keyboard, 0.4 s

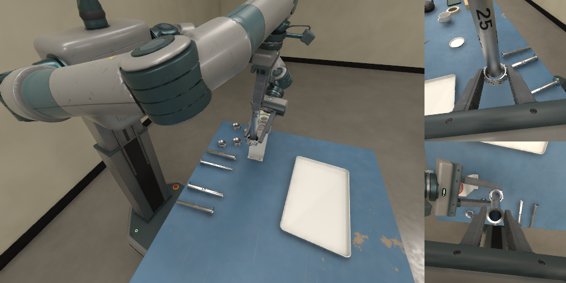R 131 319 525, -4 100 3, -42 1 -91, 36. L 134 470 531, -46 55 -70, -83 0 55, 46. Base. Camera 690, -3 68 74, 100 4 0

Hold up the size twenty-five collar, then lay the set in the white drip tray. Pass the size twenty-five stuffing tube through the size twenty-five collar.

R> f43 x1 L> r1 x10
